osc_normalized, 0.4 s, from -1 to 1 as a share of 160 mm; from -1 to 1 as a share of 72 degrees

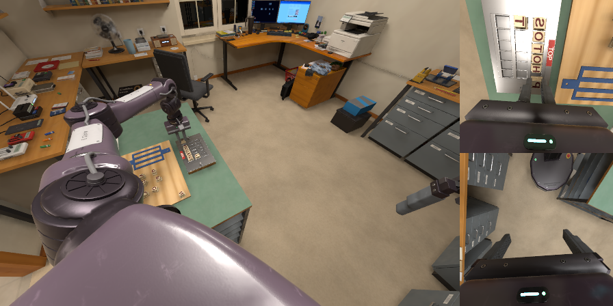R 387 -218 380, 0 0 -100, 0 100 0, 110. L 447 586 81, 0 1 -100, -88 48 0, 18. Base. Head 35 50. Camera 119 46 661, 52 37 -77, 57 -82 0

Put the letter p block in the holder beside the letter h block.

[-0.002, 0.001, 0.001, 0.000, 0.000, 0.000, -1.00, 0.005, -0.002, -0.020, -0.001, 0.004, 0.013, 0.81, 0.000, 0.000, 0.000, 0.000, 0.000]
